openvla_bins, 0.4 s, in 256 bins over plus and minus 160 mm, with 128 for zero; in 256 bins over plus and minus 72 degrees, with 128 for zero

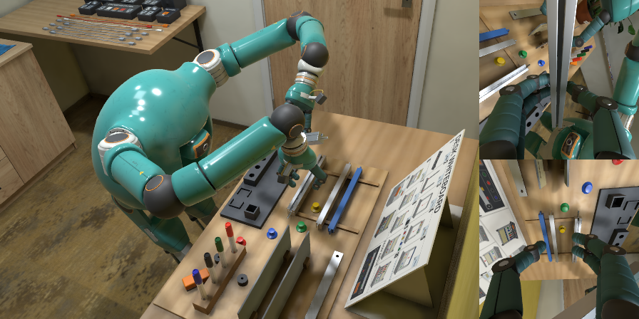R 160 56 1100, 26 57 78, -86 -22 46, 39, tips 0 -29 146, 12 27 147, -12 27 147. L 126 -55 1175, -32 95 -5, -76 -29 -58, 18, tips 0 17 145, 12 -18 146, -12 -18 146. Base. Camera 980, -14 -75 -65

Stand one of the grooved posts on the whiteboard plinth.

128 128 128 128 128 128 80 128 128 128 128 128 128 128 128 128 70 122 114 100 166 129 7 128 128 128 128 128 128 128 128 128 128 128 128
